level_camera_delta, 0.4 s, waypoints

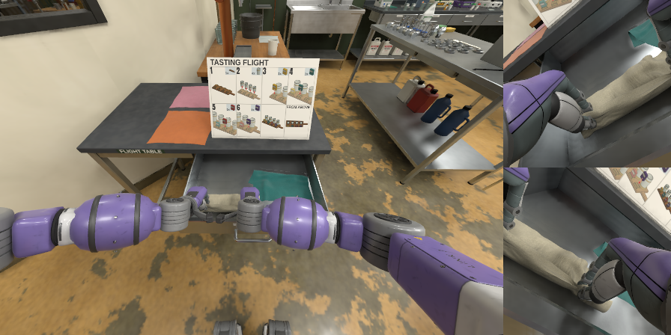R -18 585 298, 0 100 7, 0 -7 100, 0, tips 14 35 125, 22 48 125, 4 50 125, -12 47 122. L -177 584 300, 1 100 7, 0 7 -100, 0, tips 16 -40 125, 22 -53 126, 4 -49 127, -13 -47 122. Base. Head 0 50. Camera 1329, 0 77 64, 100 0 0

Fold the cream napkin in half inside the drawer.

R500500500500500500531t501488499i499522502m500521500r500524500 L500500500500500500531t499517500i499482499m500482499r501481500
